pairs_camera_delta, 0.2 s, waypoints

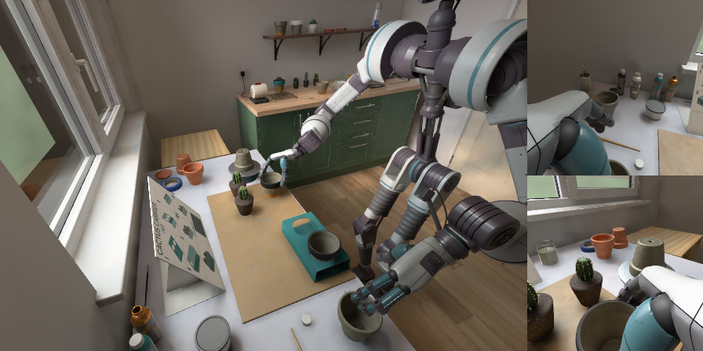R 43 15 1180, -31 94 15, -75 -33 57, 103, tips 21 -2 153, 29 123 154, 5 120 154. L 258 244 583, -40 51 76, 62 -46 64, 119, tips 21 14 152, 30 -129 154, 6 -131 154. Base. Camera 760, -5 -84 -55

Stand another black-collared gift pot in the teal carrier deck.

R: position x=-2 y=-33 z=-22 rotation rx=-0.4 ry=-0.4 rz=+0.4 grip=-15 thumb thumb_x=+2 thumb_y=+39 thumb_z=-1 index index_x=+0 index_y=-27 index_z=+2 middle middle_x=+0 middle_y=-12 middle_z=+0 | L: position x=+0 y=+1 z=+0 rotation rx=-0.2 ry=+0.2 rz=+0.1 grip=-1 thumb thumb_x=+0 thumb_y=+0 thumb_z=+0 index index_x=+0 index_y=+0 index_z=+0 middle middle_x=+0 middle_y=+0 middle_z=+0 | base forward=+0 left=+0 turn_left=+0.0
